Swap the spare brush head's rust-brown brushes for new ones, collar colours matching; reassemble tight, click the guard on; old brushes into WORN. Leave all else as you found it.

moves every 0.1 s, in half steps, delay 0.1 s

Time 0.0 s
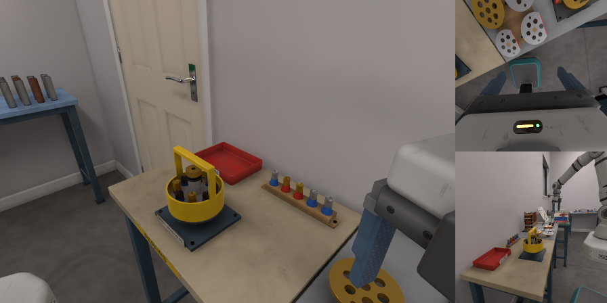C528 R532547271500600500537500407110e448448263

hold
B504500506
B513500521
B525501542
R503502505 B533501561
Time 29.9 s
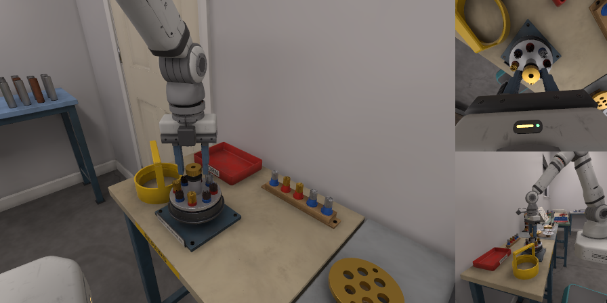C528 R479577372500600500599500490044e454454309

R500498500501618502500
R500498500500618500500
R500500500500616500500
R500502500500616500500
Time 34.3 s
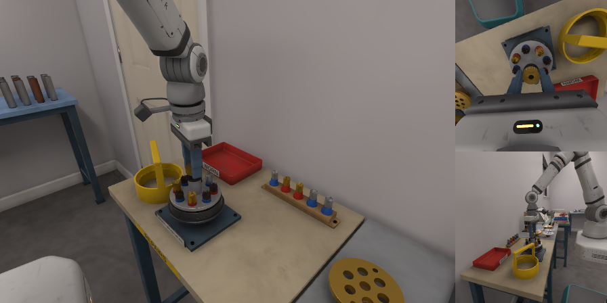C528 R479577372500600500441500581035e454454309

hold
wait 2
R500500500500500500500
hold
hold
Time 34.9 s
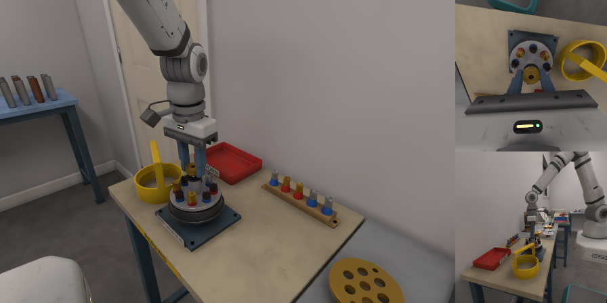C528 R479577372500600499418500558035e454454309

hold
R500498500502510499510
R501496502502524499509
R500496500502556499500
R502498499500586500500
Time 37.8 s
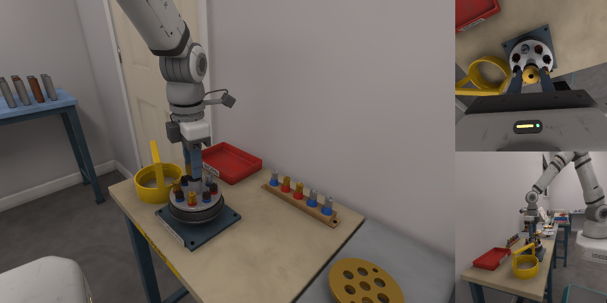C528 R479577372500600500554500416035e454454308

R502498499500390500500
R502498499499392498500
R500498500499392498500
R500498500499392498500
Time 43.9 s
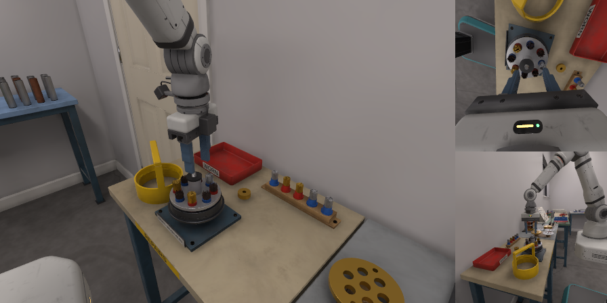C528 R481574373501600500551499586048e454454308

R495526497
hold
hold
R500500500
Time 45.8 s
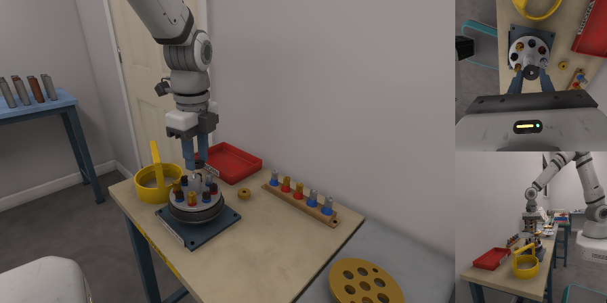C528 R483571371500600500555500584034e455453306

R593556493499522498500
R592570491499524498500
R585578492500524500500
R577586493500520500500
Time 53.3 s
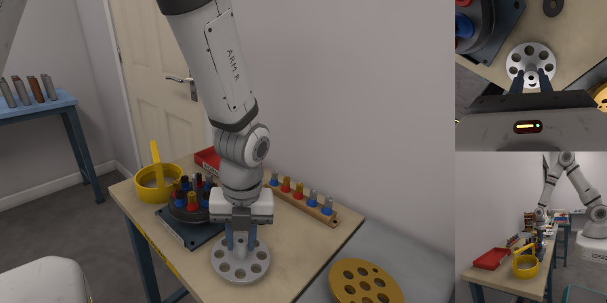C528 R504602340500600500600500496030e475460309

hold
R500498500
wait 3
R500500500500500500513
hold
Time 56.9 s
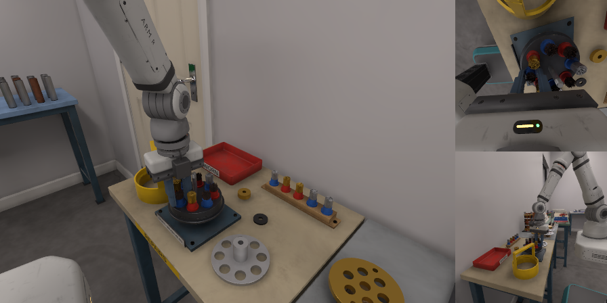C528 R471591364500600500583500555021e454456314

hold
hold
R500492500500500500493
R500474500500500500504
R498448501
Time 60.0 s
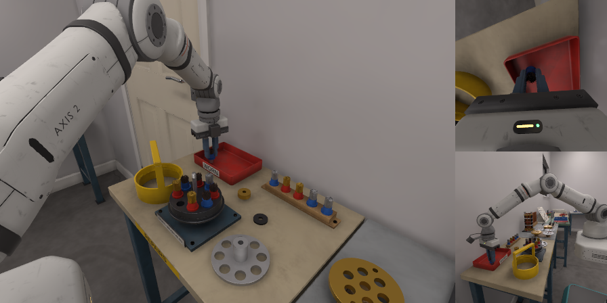C528 R484603437500600500587500549019e462502357

hold
hold
hold
R500482500
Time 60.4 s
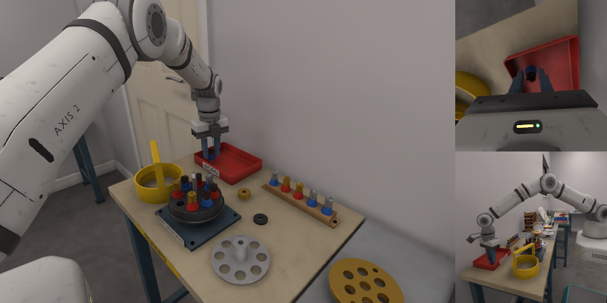C528 R484603437500600500587500549031e463501357

R500460500
R500432500
R503416497
R520416483500502500500
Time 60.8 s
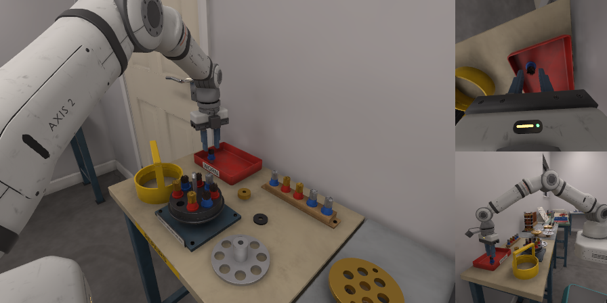C528 R484594437500600500587500549031e462498355

R540426467
R563446448498504501500
R578464435
R588482427500504500500
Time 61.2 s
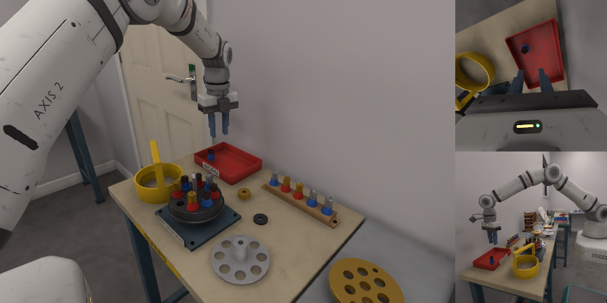C528 R494580429500600500588500547031e465488348

R591494425500506500500
R589504426500506500500
R590514427500506500500
R589524429499504498500
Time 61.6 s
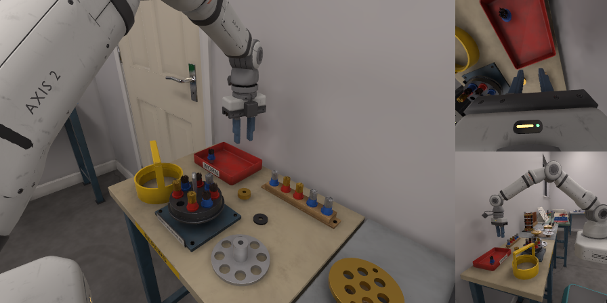C528 R512579414499600500590500544031e473482339

R586532428499504498500
R574544439
R557554453500502500500
R532564473
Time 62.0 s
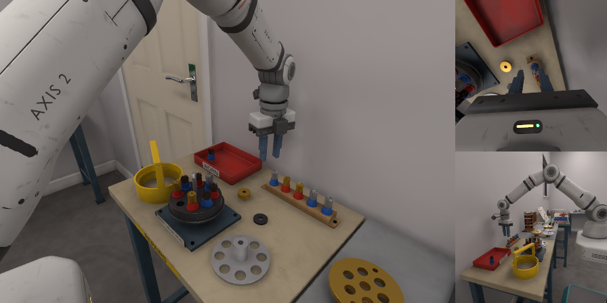C528 R528587401500600500591500542031e482482334

R514570488
R502564499
R500550500
R498528501
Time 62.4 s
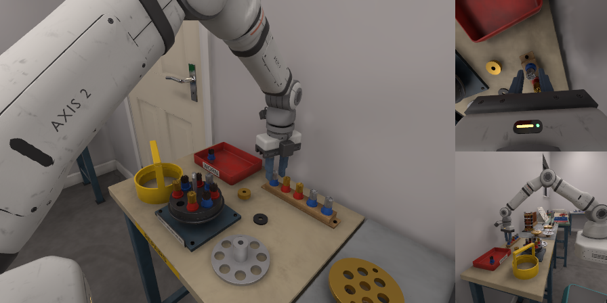C528 R531599398500600500591500542031e487487336

R500512500
hold
hold
R500498500500502500482
hold
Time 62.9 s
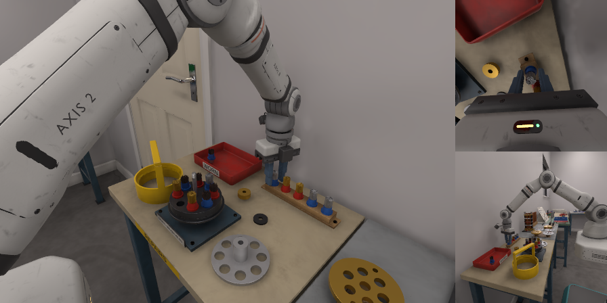C528 R531603399500600500591500542031e487489337

hold
hold
hold
hold
R500492500500500500493
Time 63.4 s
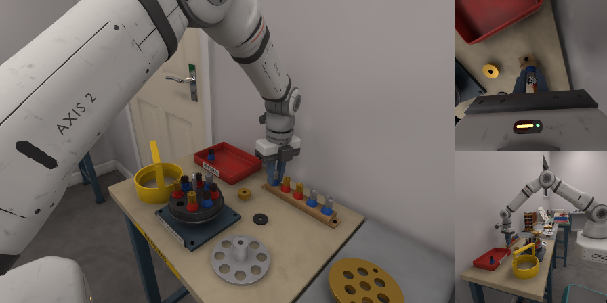C528 R531602399500600500591500541019e487489337

R499474498500500500504
R495450497
R486426493
R473412486500498500500
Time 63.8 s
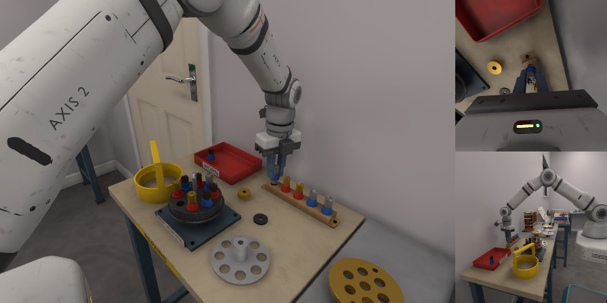C528 R530596398500600500591500541019e486486336

R457408476500496500500
R442412465
R433422460500496500500
R425432456498494501500
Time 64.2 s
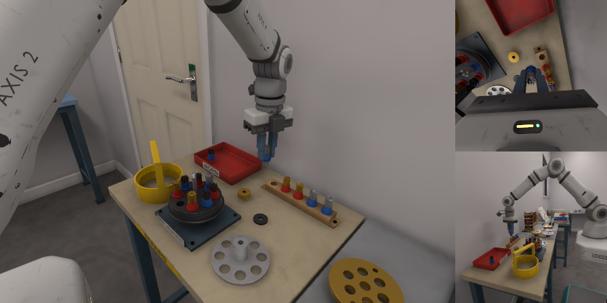C528 R521578393500600501590499543019e478473328

R418442454498492501500
R415450451498492501500
R411458449500492500500
R410468448500490500500
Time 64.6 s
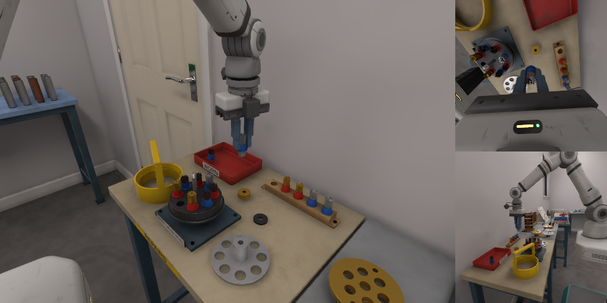C528 R505567384500600500588500547019e466461316

R406478446498490501500
R406490446498492501500
R407504447498492501500
R414522449
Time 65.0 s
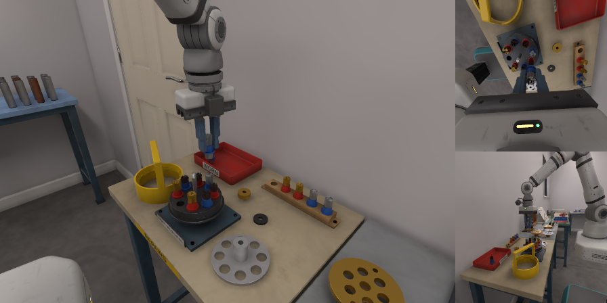C528 R486563373501600500585499553019e455452304

R427544456500494500500
R446564469
R467580483
R486582493
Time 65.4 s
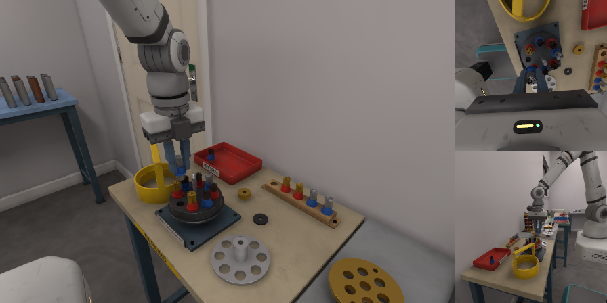C528 R472573365501600500583499556019e449450300

R496566498
R500542500
R500520500
hold
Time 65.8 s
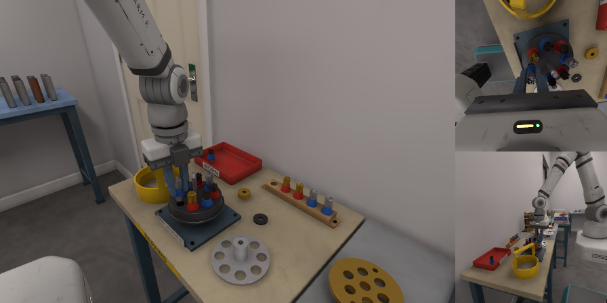C528 R471585364500600500583500556019e452454308

hold
hold
R500508500
R501516502
R500524500
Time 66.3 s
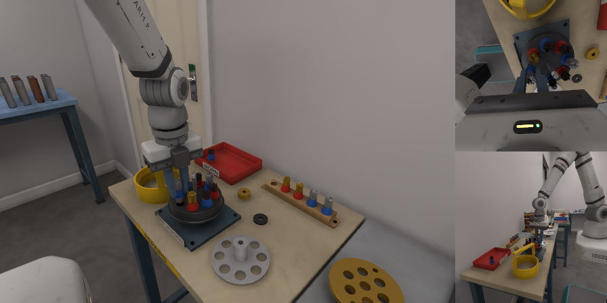C528 R471586364501600500583499556019e452454309

R500524500
R500522500
R500518500
R500510500
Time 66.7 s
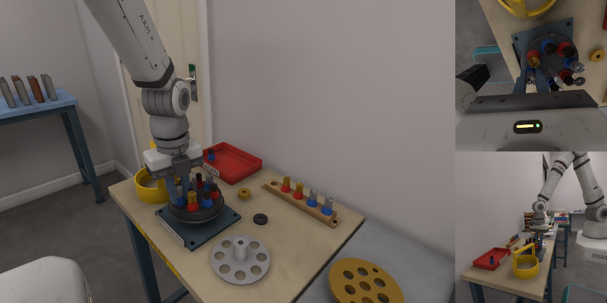C528 R471591364500600500583500556019e454456313

hold
hold
R500500500
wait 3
R500500500500500500512
hold
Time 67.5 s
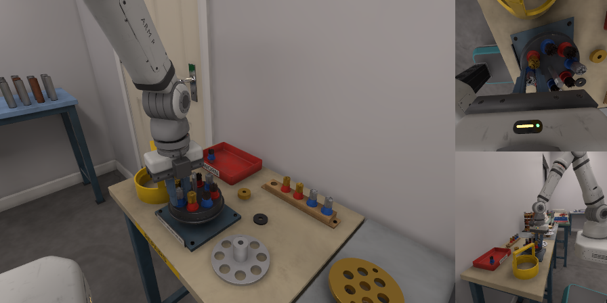C528 R471591364500600500583500556019e454456314

hold
hold
R500494500
R500478500
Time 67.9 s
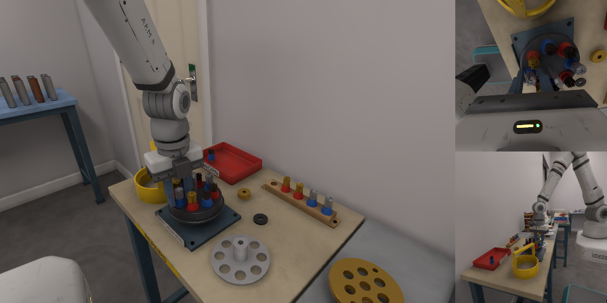C528 R471591364500600500583500556031e454456314

R500456500
R500428500
R506410501500504500500
R518404506498512501500
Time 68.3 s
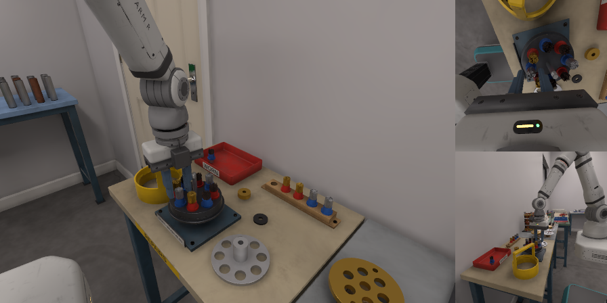C528 R472583364500600500583500556031e452453308

R530418511498524501500
R542446517500540500500
R549478519500556500500
R558512522500566500500
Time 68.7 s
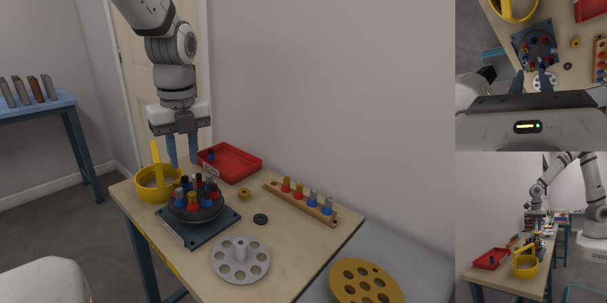C528 R477567366500600500591500542031e450450299

R558542522500564500500
R549570519500548500500
R534584513500528500500
R518586506500512500500
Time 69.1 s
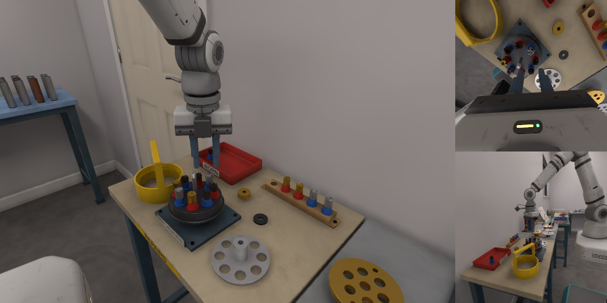C528 R488574371500600500600500501031e457454307

R505574503
R499556498
R499536498
R500516500
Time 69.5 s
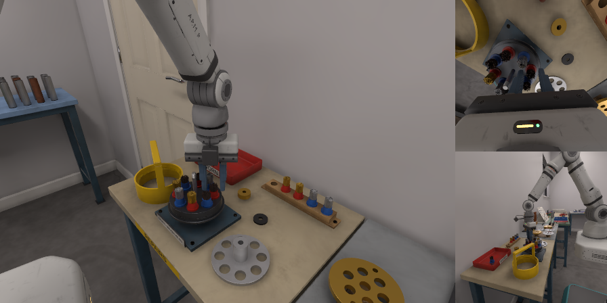C528 R490589371500600500600500496031e463460317

hold
hold
R499500498500500500482
hold
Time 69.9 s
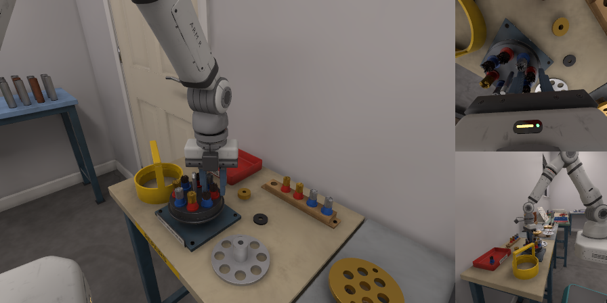C528 R490591371500600500600500496031e463461318

hold
hold
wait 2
R500498500500500500493
R500482500500500500504
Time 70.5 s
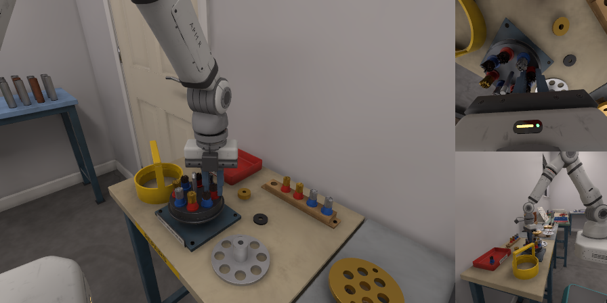C528 R490591371500600500600500496019e463461318

R500462500
R500434503
R501414504
R504414520
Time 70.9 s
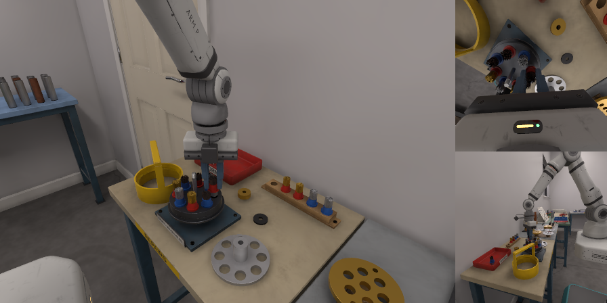C528 R490585371500600500600500496019e461458314

R506434539
R512466568500500500500
R516492591
R519516604
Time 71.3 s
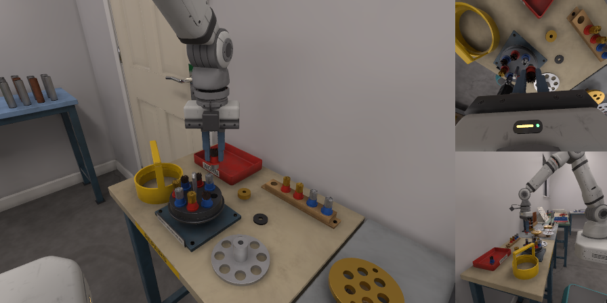C528 R491571379500600500600500496019e459457312

R520532606
R519544604
R519550601
R518556600
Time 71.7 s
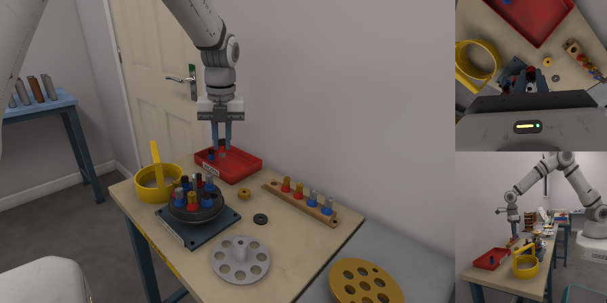C528 R495576400500600499600500496019e464468328

R518560597
R518564594
R517566592
R515564584
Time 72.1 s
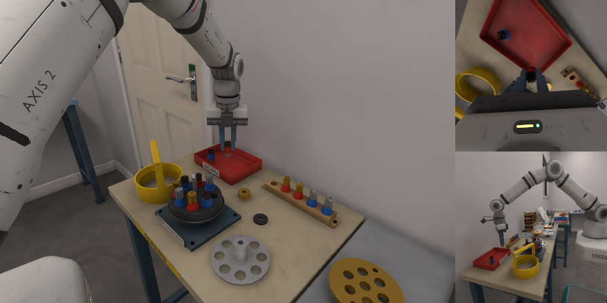C528 R499588420500600499600500496019e469485344

R512562574502498499500
R511550554
R507538533
R503520516
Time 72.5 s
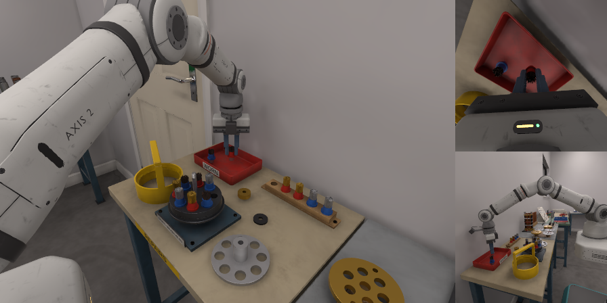C528 R501600435500600499600500497019e471504355

hold
hold
R502498499
hold
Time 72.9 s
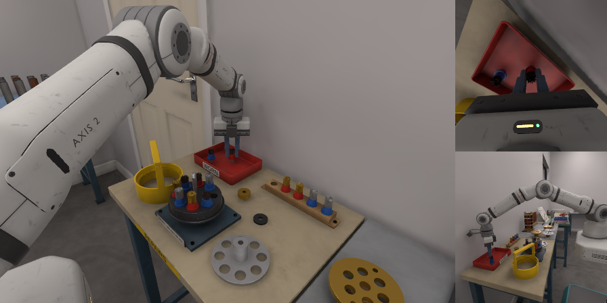C528 R502603437500600500600500497019e472507357

R500500500500500500512
hold
hold
hold
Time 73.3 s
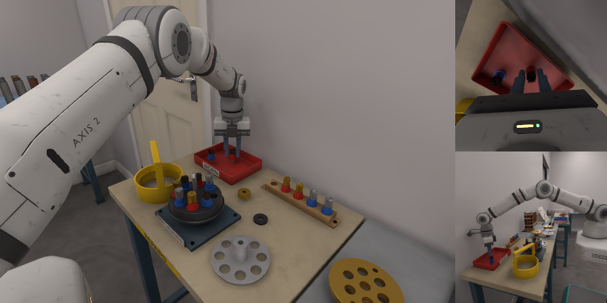C528 R502603437500600500600500497030e472507357

R500492500
R500474500
R502452499
R503432495
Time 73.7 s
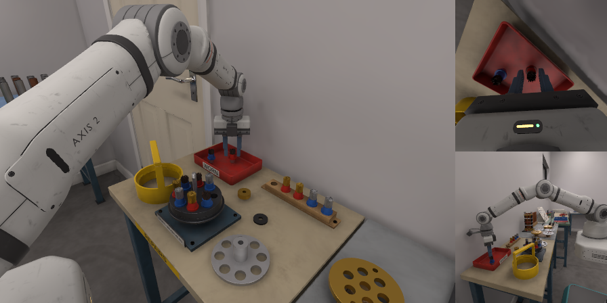C528 R502601437500600500600500497031e471506356

R511422485
R524424467
R540436448
R555450431
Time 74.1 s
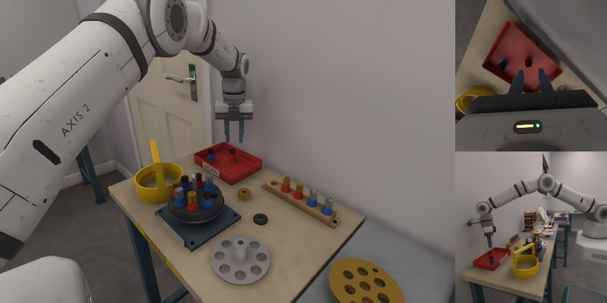C528 R503589435500600500600500497031e472498352

R563466422
R566480417
R565492415
R566504414
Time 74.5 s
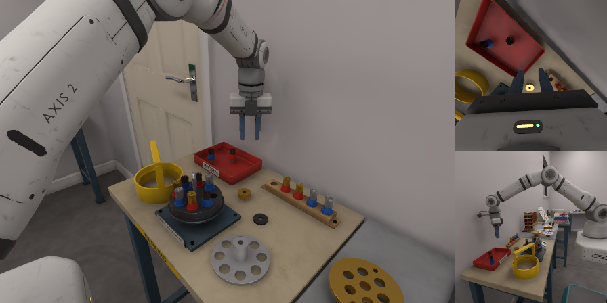C528 R516579419500600500600500497031e476486342

R566514417
R564526418500498500500
R559538425
R550552435
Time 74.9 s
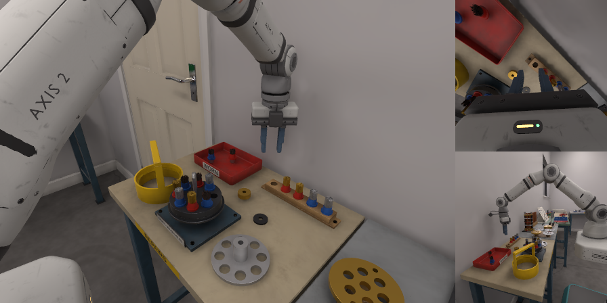C528 R529582402500600501600500497031e482481333

R537566454
R521574475
R508570491
R502554499
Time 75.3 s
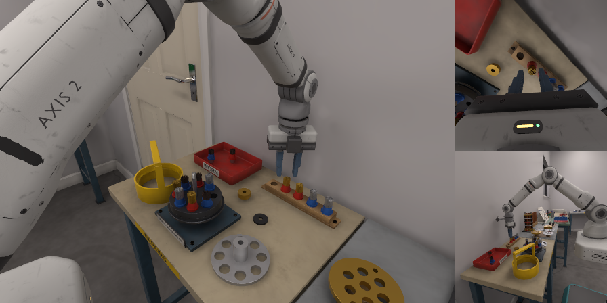C528 R537594392500600500600500498031e489484331

R500536500
R499516498
hold
hold
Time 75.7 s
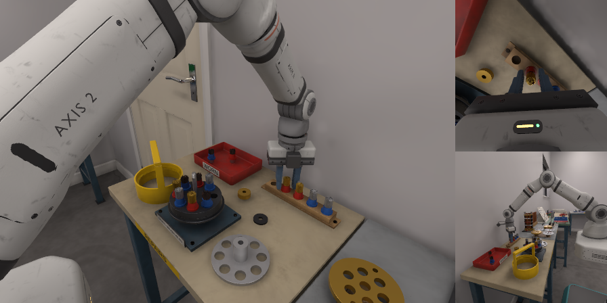C528 R538603391500600500600500498031e491488333

hold
R500500500500500500482
hold
hold
